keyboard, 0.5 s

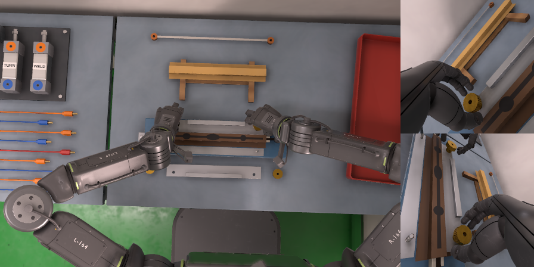R 156 1171 148, 1 100 -1, -79 2 61, 35, tips 13 16 104, 20 63 106, 5 64 105, -8 34 56, -18 32 50. L -73 1169 157, -1 100 -1, -24 -1 -97, 35, tips 12 -16 104, 20 -63 105, 5 -63 105, -8 -34 56, -18 -33 50. Base. Camera 1240, 0 99 11, 100 0 0

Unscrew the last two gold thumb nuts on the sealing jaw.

R> w1 e46 x1 L> f1 e46
